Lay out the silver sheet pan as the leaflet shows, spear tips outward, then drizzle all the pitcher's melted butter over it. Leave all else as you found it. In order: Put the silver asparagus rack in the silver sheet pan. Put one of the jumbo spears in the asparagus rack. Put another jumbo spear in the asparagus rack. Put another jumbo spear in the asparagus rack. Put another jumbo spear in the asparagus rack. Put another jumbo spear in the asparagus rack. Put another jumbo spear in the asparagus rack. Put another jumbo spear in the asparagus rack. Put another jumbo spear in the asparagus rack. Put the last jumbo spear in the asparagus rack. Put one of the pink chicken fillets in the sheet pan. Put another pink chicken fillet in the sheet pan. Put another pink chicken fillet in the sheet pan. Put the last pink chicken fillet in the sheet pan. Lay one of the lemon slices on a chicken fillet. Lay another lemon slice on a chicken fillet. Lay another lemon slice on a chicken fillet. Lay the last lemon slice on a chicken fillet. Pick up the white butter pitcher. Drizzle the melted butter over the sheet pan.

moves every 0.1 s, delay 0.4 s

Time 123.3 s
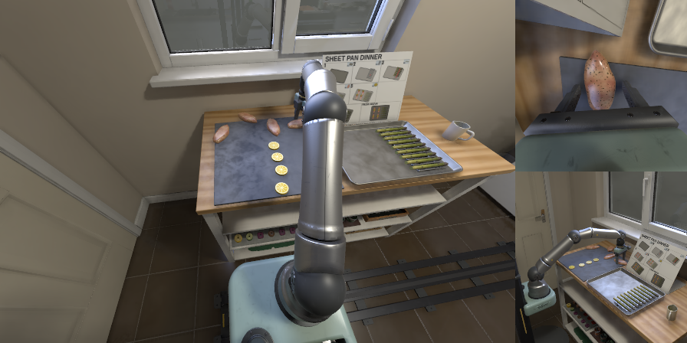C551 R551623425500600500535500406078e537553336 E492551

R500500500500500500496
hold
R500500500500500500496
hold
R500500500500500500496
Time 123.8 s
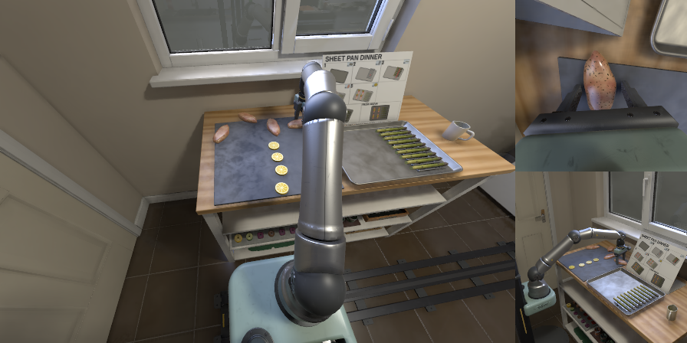C551 R551623425500600500535500406070e537554336 E492551

hold
R500500500500500500496
hold
R500500500500500500496
hold
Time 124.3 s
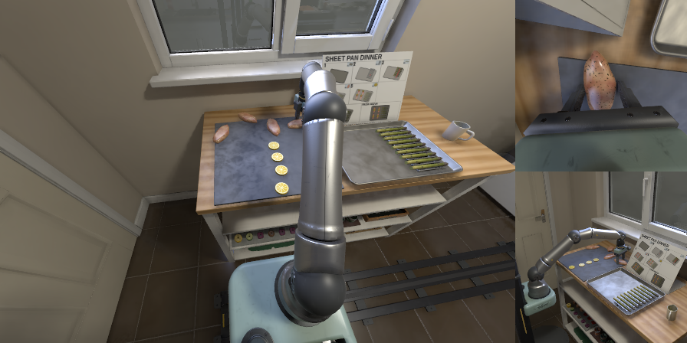C551 R551623425500600500535500406062e537554336 E492551

R500500500500500500496
hold
R500500500500500500496
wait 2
R500482500500499500506
R501464499500497500500
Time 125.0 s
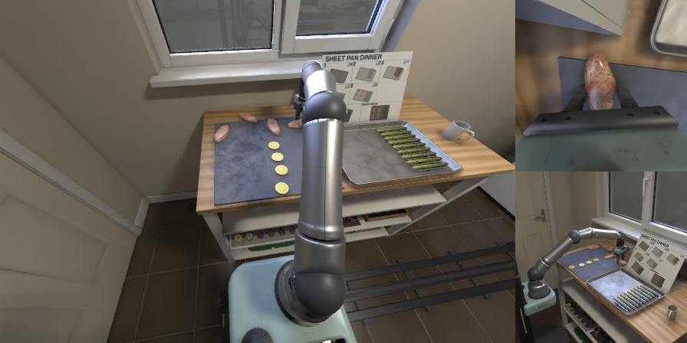C551 R551623425500600500535500406054e537554336 E492551

R503452497500492500500
R506450494500487500500
R512451487500484500500
R517456479500483500500
R524467472500483500500
R530478466500484500500
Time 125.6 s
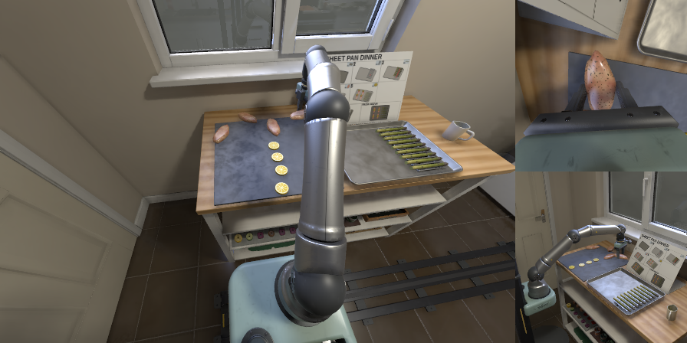C551 R551607424500600500543500410054e538552335 E492551

R533488462499484500500
R534495460499484500500
R536499461500484500500
R537499463500484500500
R540499469499483500500
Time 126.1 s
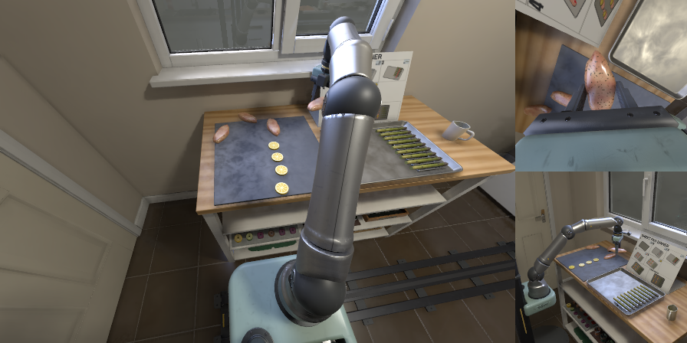C551 R564589410500600500569500428054e543540324 E492551

R542500480499483500500
R533501508500484500500
R523503534500484500500
R523513540499484499500
R530522529500484499500
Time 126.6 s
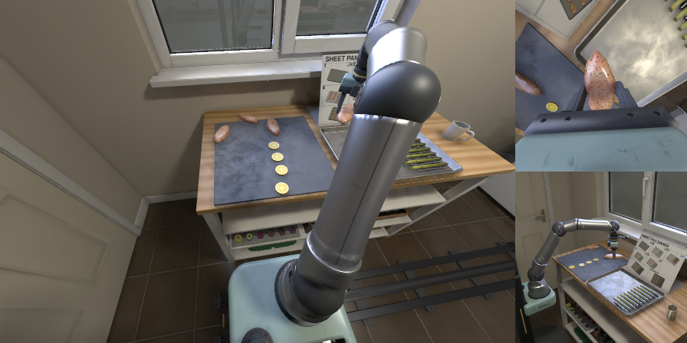C551 R585588391500600500589500454054e549530308 E492551

R535529512501484500500
R538533497501483500500
R539533488500483500500
R537533487500484500500
R532528488500487500500
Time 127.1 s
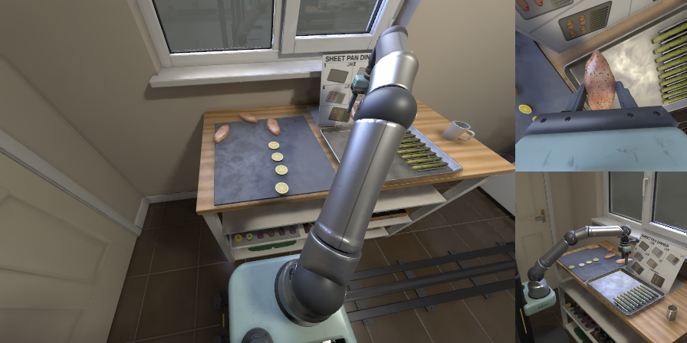C551 R601595404500600499599499483054e561544322 E492551

R525522490500490500500
R514512494500494500500
hold
hold
hold
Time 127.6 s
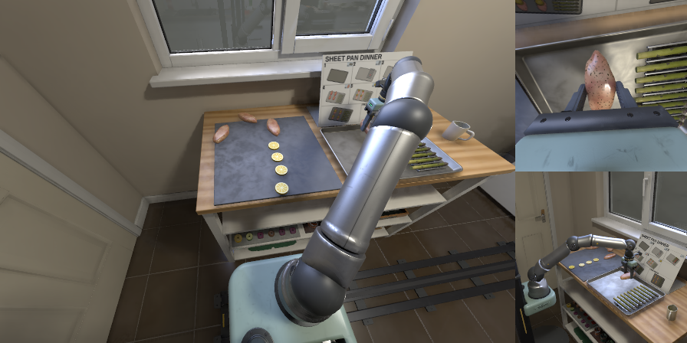C551 R620612398500600500599500512054e572550322 E492551

R500510501
R499519502
R499521501e503502499
R500516500
R501511500
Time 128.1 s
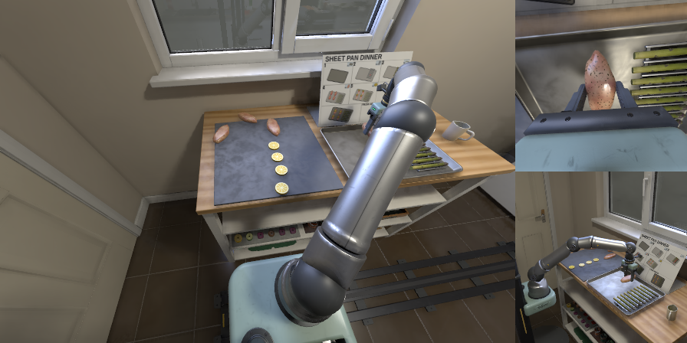C551 R623615398500600500599500515054e574551322 E492551

R499507500
R499503500
R500501500500500499518
hold
R500500500500500500500
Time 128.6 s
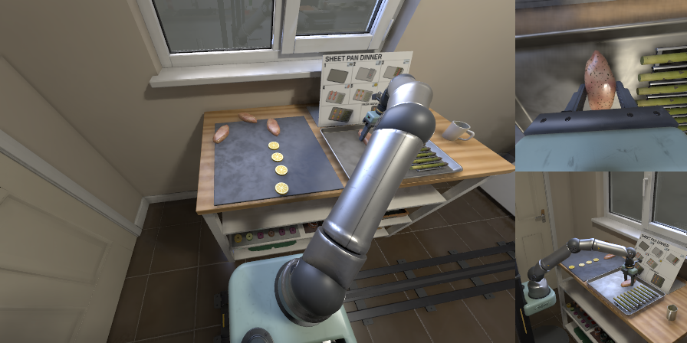C551 R622624398500600500599500515054e575552322 E492551

R500500500
hold
hold
R499482500
R496465501
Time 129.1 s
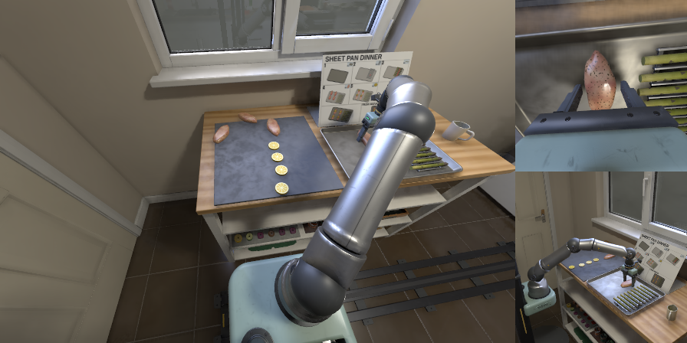C551 R622625398501600500599499515072e575552322 E492551

R485459503
R472464505500499500506
R460473507
R452485509
R449494510500499500500
R449498509
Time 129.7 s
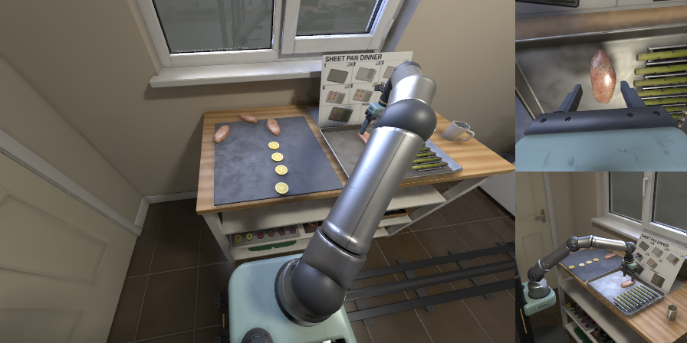C551 R619613399501600500599499515072e572550321 E492551

R449500509500499501500
R448500510
R448500510500499500500
R448501510
R448500509
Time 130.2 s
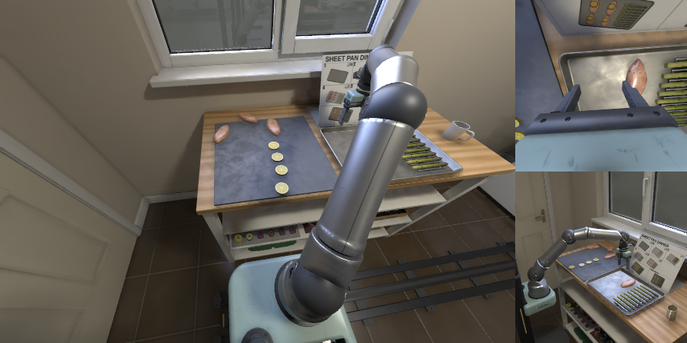C551 R594604403501600500599499517078e560541319 E492551

R448500509499499500500
R448500509
R449501510500499501500
R449501510
R448501510500499500500
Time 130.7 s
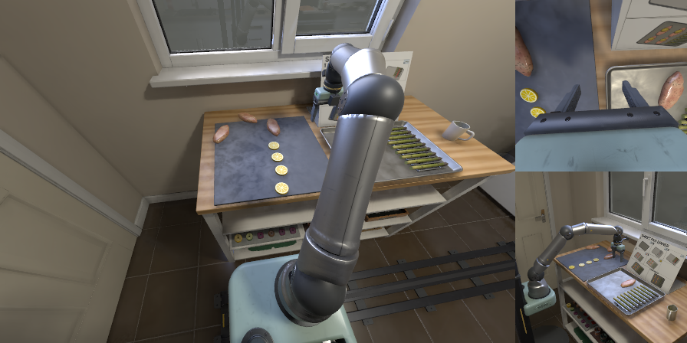C551 R565605408501600500598499518078e548538320 E492551

R448503509
R450505509500499500500
R458509508
R468510506
R483507503
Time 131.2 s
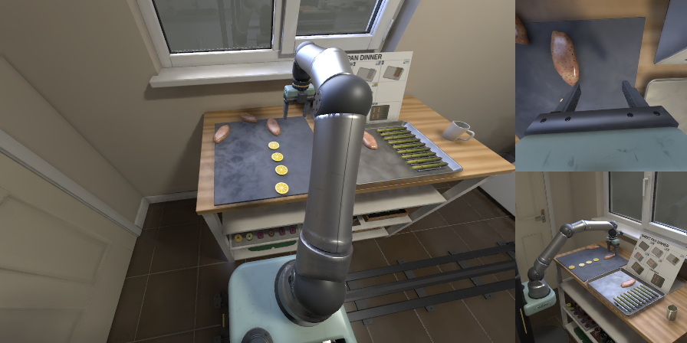C551 R536605414501600500598500520078e537540323 E492551

R494502501
hold
hold
R502514502
R503527503
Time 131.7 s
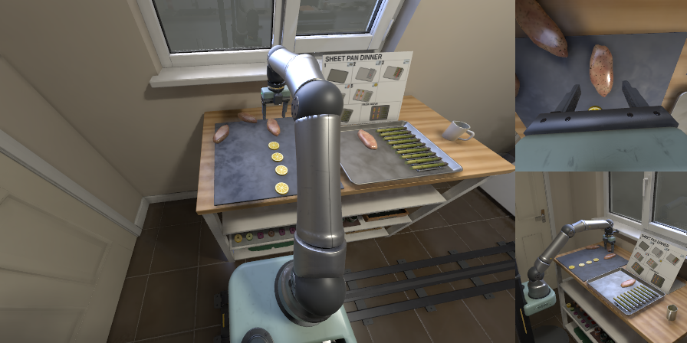C551 R517609417501600499598499521078e529544328 E492551

R502530503
R501524501
R500517500
R500511500
R500505500
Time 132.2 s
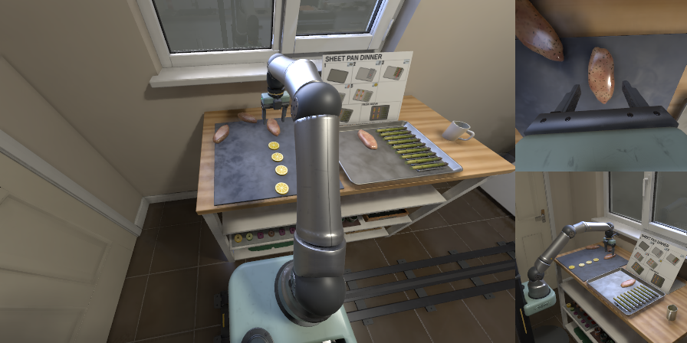C551 R517617418501600499598500521078e529545329 E492551

R500502500
hold
R500500500500500500496
hold
hold
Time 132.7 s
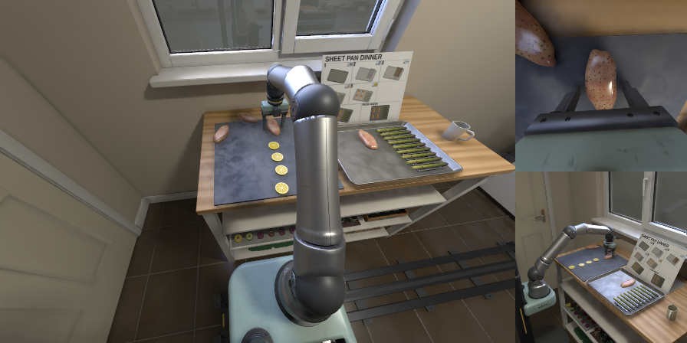C551 R517623418501600499598500521078e529547331 E492551

R500500500500500500496
hold
R500500500500500500496
hold
R500500500500500500496
hold
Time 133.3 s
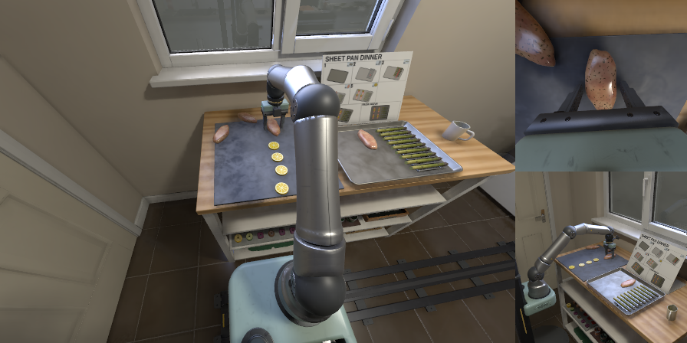C551 R517623418501600499598500521070e529547330 E492551

R500500500500500500496
hold
R500500500500500500496
hold
R500500500500500500496
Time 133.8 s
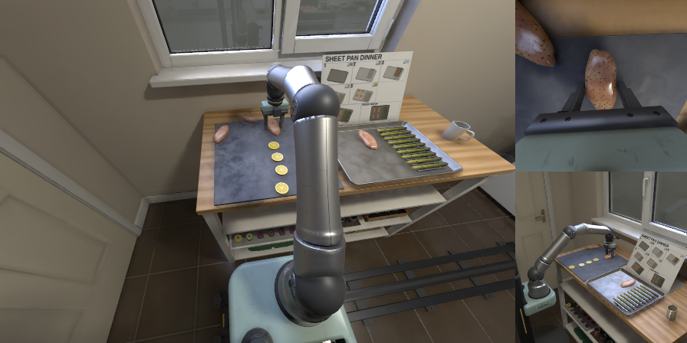C551 R517623418501600499598500521062e529547330 E492551

hold
R500500500500500500496
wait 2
R500484500500501500506
R502469499500504500500
R507467496501510500500
R512476494500516500500
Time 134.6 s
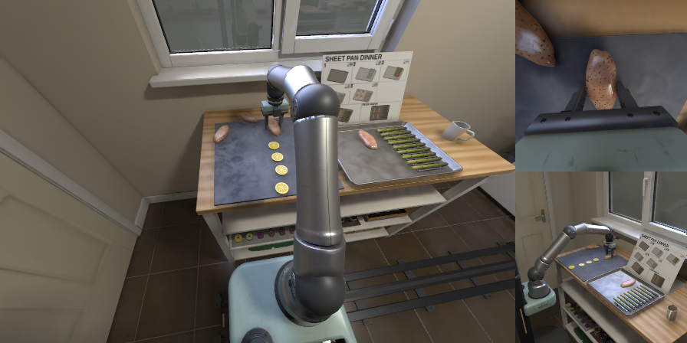C551 R517623418501600499598500521054e529547330 E492551

R517482491500518500500
R520487490500518500500
R522491488500519500500
R523494489500519500500
R524496489500519500500
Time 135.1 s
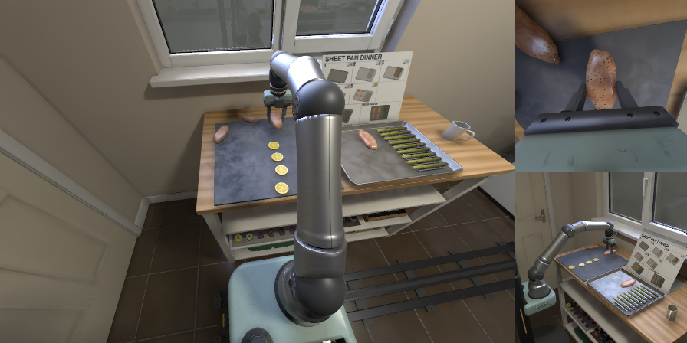C551 R520611417501600500600499506054e529543327 E492551

R524497488500519500500
R523498488500518500500
R523499488500518500500
R524500488500519500500
R524499488500519500500
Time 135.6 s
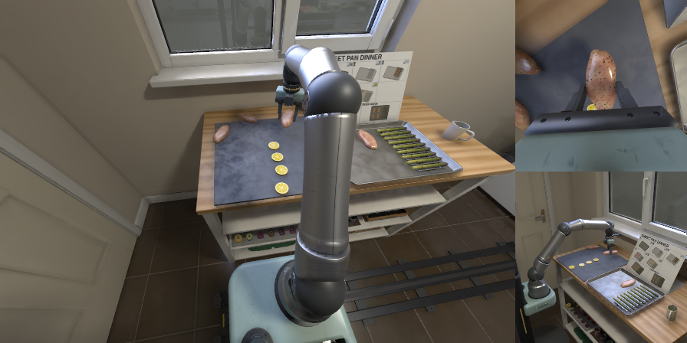C551 R532607411500600500596500471054e532537321 E492551

R523499488500518500500
R523500488500518499500
R524500488500519499500
R524499488500519500500
R524499488500519500500
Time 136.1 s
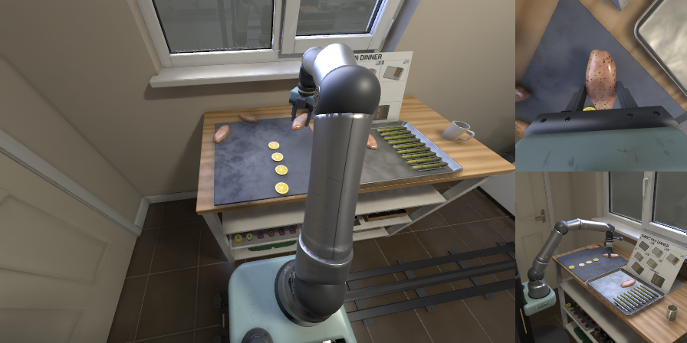C551 R545606404500600500579500439054e535533315 E492551

R523500488500518500500
R523499488500518500500
R524499488500519500500
R524500489500519500500
R523500489500518500500e508498495
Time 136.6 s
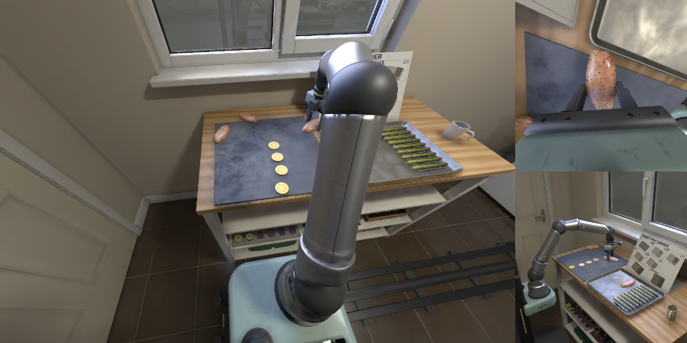C551 R558606397501600500552500415054e537530311 E492551

R523500488500518500500
R524499487500519500500
R523499488500519500500
R523499488500518500500
R524500488500519500500
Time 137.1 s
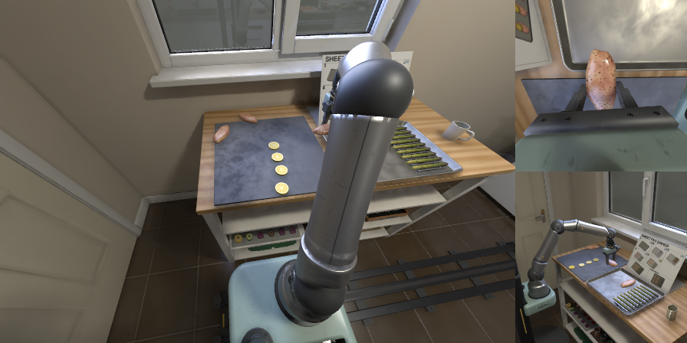C551 R571606391500600500519500402054e541528308 E492551

R524500488500519500500
R524500488500518500500
R524500488500518499500
R523500488500519499500
R523499488500519500500
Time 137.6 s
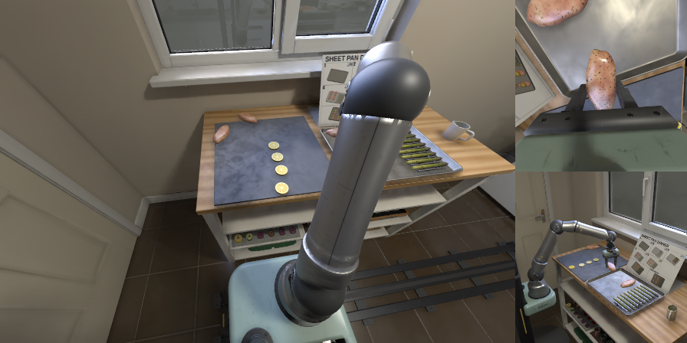C551 R584606384500600500483500402054e543528306 E492551

R523499489500518500500
R524500489500519500500
R524501488500519500500
R523502488500518500500
R523503488500518500500
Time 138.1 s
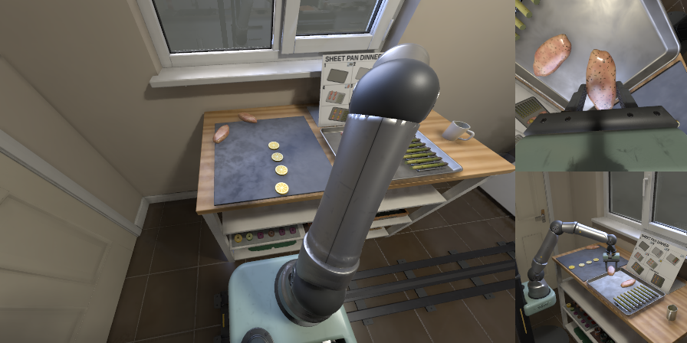C551 R597606378501600500449500414054e546528305 E492551

R523504488500519500500
R523505488500519500500
R523506489500519499500
R523507489500518499500
R521509489500518500500
